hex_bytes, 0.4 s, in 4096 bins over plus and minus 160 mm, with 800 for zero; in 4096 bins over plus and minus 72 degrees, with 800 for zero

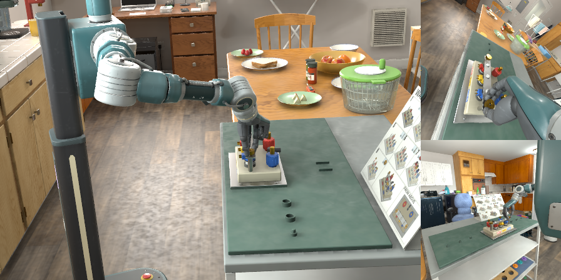R 75 630 1523, -1 100 0, 39 1 92, 15, tips 15 31 124, 24 59 125, 6 63 126, -10 41 57, -22 41 51. Base. Camera 1548, -2 36 93, 100 5 0

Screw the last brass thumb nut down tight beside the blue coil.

7FF80E8067FC802B71FFF8008008008008008008047F47F97FB8117F5800800800802803801
